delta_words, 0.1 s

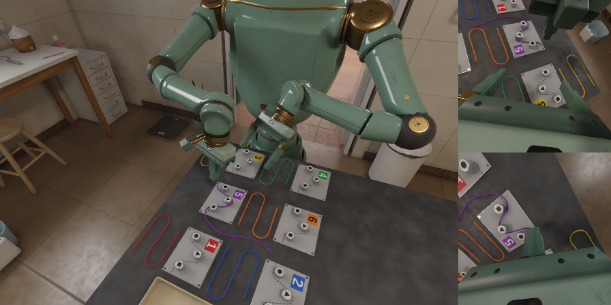R -66 527 479, -12 99 -12, -69 0 73, 0. L 59 505 544, -57 73 -37, -55 0 84, 110. Camera 1374, -3 67 74, 100 4 0

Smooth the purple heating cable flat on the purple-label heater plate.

R right 1 down 6 tipaway 0 open 1 L right 0
